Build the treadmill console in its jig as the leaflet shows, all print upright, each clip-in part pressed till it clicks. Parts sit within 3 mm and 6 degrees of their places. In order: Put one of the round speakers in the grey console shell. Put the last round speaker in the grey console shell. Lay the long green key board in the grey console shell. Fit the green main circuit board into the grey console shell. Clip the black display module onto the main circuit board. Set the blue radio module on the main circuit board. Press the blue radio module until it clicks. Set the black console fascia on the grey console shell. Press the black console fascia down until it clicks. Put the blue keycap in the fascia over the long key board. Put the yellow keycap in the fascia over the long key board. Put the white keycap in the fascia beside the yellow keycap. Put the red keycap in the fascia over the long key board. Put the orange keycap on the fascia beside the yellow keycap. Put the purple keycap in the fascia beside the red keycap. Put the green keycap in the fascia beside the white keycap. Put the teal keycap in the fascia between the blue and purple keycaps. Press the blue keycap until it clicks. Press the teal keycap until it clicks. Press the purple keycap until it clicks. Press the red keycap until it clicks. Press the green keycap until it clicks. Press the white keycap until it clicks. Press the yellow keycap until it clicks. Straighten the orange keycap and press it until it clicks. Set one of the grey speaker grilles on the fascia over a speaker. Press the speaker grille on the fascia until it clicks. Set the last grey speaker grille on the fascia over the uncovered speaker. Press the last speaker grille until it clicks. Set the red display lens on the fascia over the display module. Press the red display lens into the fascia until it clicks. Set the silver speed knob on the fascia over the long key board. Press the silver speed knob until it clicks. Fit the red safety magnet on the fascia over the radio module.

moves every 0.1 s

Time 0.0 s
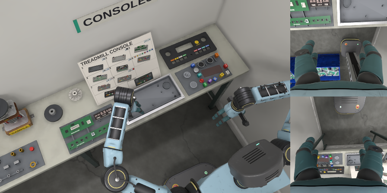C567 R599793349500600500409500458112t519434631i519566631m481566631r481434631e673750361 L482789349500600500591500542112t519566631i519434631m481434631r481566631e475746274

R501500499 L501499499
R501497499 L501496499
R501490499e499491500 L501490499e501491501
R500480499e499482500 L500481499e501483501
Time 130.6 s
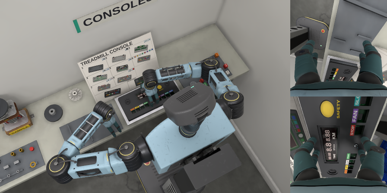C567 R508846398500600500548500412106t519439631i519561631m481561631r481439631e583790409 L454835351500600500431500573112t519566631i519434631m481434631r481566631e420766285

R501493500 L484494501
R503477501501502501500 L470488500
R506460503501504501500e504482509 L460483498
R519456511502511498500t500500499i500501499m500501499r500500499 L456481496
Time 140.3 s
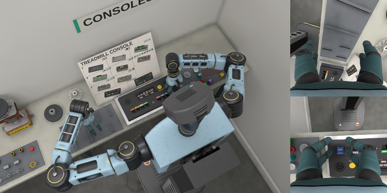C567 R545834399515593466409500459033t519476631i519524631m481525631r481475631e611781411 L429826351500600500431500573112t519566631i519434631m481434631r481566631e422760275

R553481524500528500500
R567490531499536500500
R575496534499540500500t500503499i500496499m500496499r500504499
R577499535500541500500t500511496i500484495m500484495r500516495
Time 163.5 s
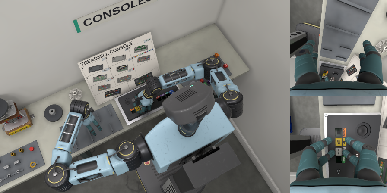C567 R494843378467593482453500589029t519477631i519523631m481518629r481483628e586790410 L430826351500600500431500573112t519566631i519434631m481434631r481566631e422760275

Rm500504502r500495503
R501498500
R501494500m500502501
R501485500
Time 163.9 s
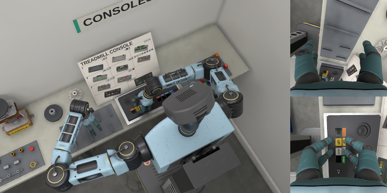C567 R494842378467593482453500589030t519477631i519523631m481522631r481478631e586790410 L430826351500600500431500573112t519566631i519434631m481434631r481566631e422760275

R502475500
R512470505500496500500e509484509
R528471514500491500500
R547478525500484500500
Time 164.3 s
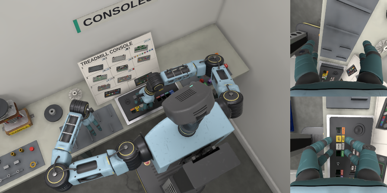C567 R498833380468593481450500587030t519477631i519523631m481522631r481477631e589786412 L429826351500600500431500573112t519566631i519434631m481434631r481566631e422760275

R561488533500479500500
R570495537500476500500t500502499i500497499m500497499r500504499
R573499538500475500500t500506498i500491497m500491497r500510497
R574500538500475499500t500502499i500496499m500496499r500504499
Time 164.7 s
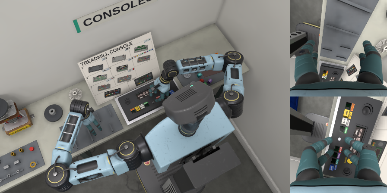C567 R520830391473593474429499571026t519479630i519521630m481520630r481480630e611780412 L430826351500600500431500573112t519566631i519434631m481434631r481566631e422760275

R574501538500475499500t500506499i500491498m500491498r500509498
R574500538500475499500t500497502i500504502m500505502r500495502
R574500538500475499500m500505502
R574500538500474499500
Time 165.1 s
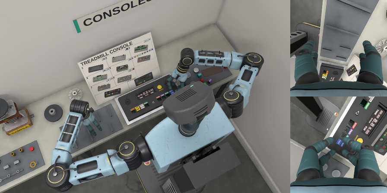C567 R545830404482593467412499547022t519480631i519518630m481518630r481482631e630773405 L430826351500600500431500573112t519566631i519434631m481434631r481566631e422760275

R574501538500474499500
R574500539500474499500
R574500539500475499500
R574500538500475499500
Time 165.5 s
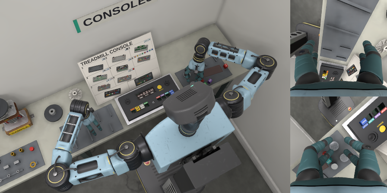C567 R571830418492593463402499518027t519478631i519521631m481521631r481479631e640767398 L430826351500600500431500573112t519566631i519434631m481434631r481566631e422760275

R575501538500475499500
R575500538500475499500
R575500538500474499500
R573500537500475499500
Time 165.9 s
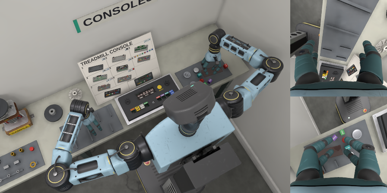C567 R596830431503593462401498489027t519478631i519521631m481521631r481479631e644764395 L430826351500600500431500573112t519566631i519434631m481434631r481566631e422760275

R571500536501475498500
R565504532501478498500
R556510527501481499500e498499503
R541519520501486499500
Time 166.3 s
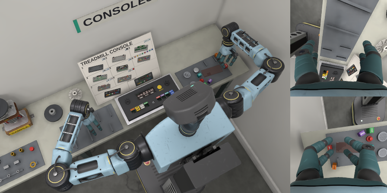C567 R619831443513593464407499463027t519478632i519521631m481521631r481479631e644764394 L430826351500600500431500573112t519566631i519434631m481434631r481566631e422760275

R525527512501491499500
R512529505501495499500
R505525501
R502516500501499499500
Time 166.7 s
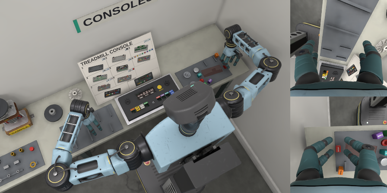C567 R626840446516593466410499456027t519478632i519521631m481521631r481479631e642766396 L430826351500600500431500573112t519566631i519434631m481434631r481566631e422760275

R501508499
hold
hold
hold
hold
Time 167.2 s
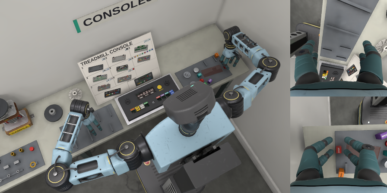C567 R626843446517593466410500456027t519478632i519521631m481521631r481479631e642767396 L430826351500600500431500573112t519566631i519434631m481434631r481566631e422760275

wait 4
R499499499
hold
hold
hold
R500506498
R500512498
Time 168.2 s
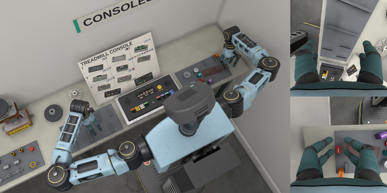C567 R626843446517593467410500456027t519478631i519521631m481521631r481479631e642767396 L430826351500600500431500573112t519566631i519434631m481434631r481566631e422760275

R500516498
R500515499
R500510499
Rt500506500i500495500m500495500r500506500
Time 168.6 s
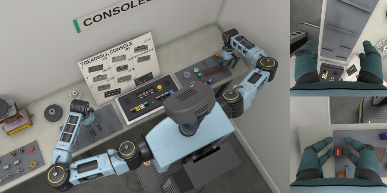C567 R626848446517593466410500456027t519478632i519521631m481521631r481479631e641769397 L430826351500600500431500573112t519566631i519434631m481434631r481566631e422760275

hold
Rt500506500i500495500m500495500
Rt500502499i500499499m500499499r500502499
Rt500507497i500490496m500490496r500510496
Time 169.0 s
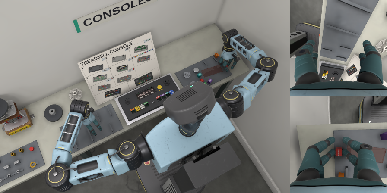C567 R626848446517593466410500456016t519484631i519517631m481517631r481484631e641769397 L430826351500600500431500573112t519566631i519434631m481434631r481566631e422760275

Rt500512495i500482493m500482493r500519492
Rt500517492i500475488m500474487r500526487
Rt500515493i500478488m500472486r500528485
R500497499t500493504i500509505m500499501r500500501
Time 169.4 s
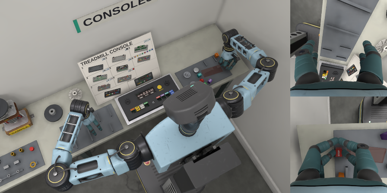C567 R626848446517593466410500456000t519494627i519504626m481514630r481486630e641769397 L430826351500600500431500573112t519566631i519434631m481434631r481566631e422760275

R500485499t500492504i500510505
R500471499500499500500t500492503i500510504m500499501
R496458496500497500500
R488454492500494500500
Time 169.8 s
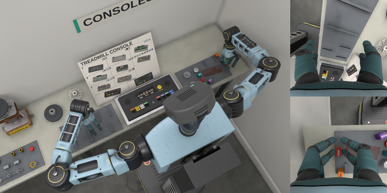C567 R625841446517593467411500454012t519486631i519514631m481516632r481484632e643766396 L430826351500600500431500573112t519566631i519434631m481434631r481566631e422760275

R468462482500486500500t500501500r500503499
R448475472499477500500t500501500m500497499
R432486464499470500500m500496499
R426492460499467500500i500499500r500504499
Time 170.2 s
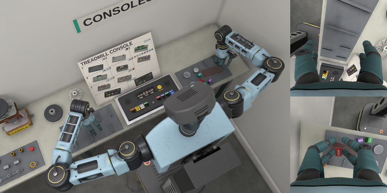C567 R611830438525593472424501435013t519486631i519515631m481516632r481484632e644764395 L430826351500600500431500573112t519566631i519434631m481434631r481566631e422760275

R423494458499466500500e478509521
R423495458499466501500m500496499
R423494458499466501500
R424494458499466501500m500495498r500505498
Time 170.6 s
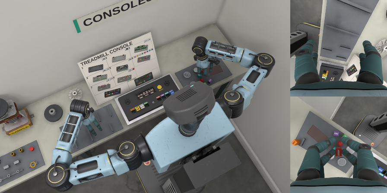C567 R584828425534593484456501410012t519486631i519514631m481515632r481484632e635768403 L430826351500600500431500573112t519566631i519434631m481434631r481566631e422760275

R423494457499466501500e441508534
R423495457499466501500e433497534
R424494457499466501500r500506498e422481532
R425494458499466500500m500495498e416471526
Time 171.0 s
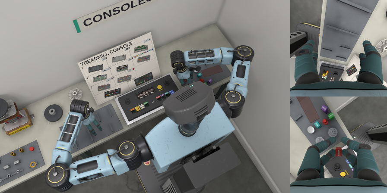C567 R557826411537593498495500400012t519486631i519514631m481515631r481485631e613768414 L430826351500600500431500573112t519566631i519434631m481434631r481566631e422760275

R428494459500466500500e412466516
R432496462500468500500m500494498e414476504
R441503466500472501500e429492496
R451513472499478501500r500507498e442504491
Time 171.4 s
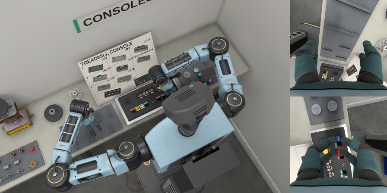C567 R533825398536592513533500406012t519486631i519514631m481515631r481485631e584760418 L429826351500600500431500573112t519566631i519434631m481434631r481566631e422760275

R469525481499485501500
R484532490499492501500
R494530496m500493498r500507498
R499523498
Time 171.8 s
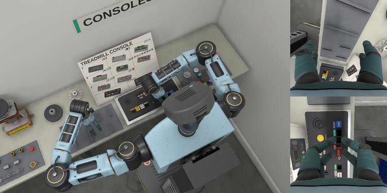C567 R525834394534592517545499411012t519486631i519514631m481515631r481485631e573765416 L429826351500600500431500573112t519566631i519434631m481434631r481566631e422760275

R500513499
Rr500508497
R501501499
Rm500492497
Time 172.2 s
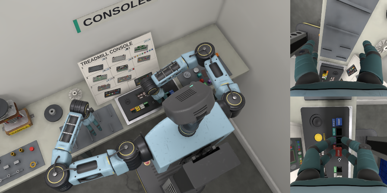C567 R524838394534593517545500411012t519486631i519514631m481515631r481485631e573766415 L430826351500600500431500573112t519566631i519434631m481434631r481566631e422760275

hold
hold
Rr500508497
hold
Rm500491497
Rr500509497
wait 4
R502500500m500490496
hold
hold
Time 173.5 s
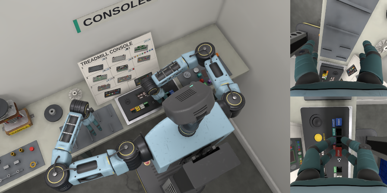C567 R525838394534593517545500411012t519486631i519514631m481515631r481485631e573766415 L430826351500600500431500573112t519566631i519434631m481434631r481566631e422760275

hold
R502501500r500510496
R503502501
R504503501
R505504501m500490496
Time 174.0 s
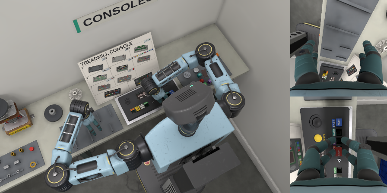C567 R525838394534593517545500411012t519486631i519514631m481515631r481485631e574767415 L429826351500600500431500573112t519566631i519434631m481434631r481566631e422760275

R504506500500499500500r500510496
R503508500m500489496
R502509499r500511496
R501509499
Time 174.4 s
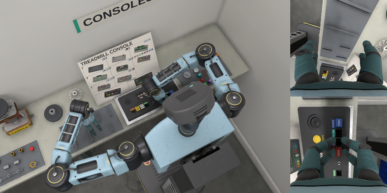C567 R526841394533593517546500411012t519486631i519514631m481515631r481485631e574768415 L430826351500600500431500573112t519566631i519434631m481434631r481566631e422760275

hold
hold
hold
R501500500
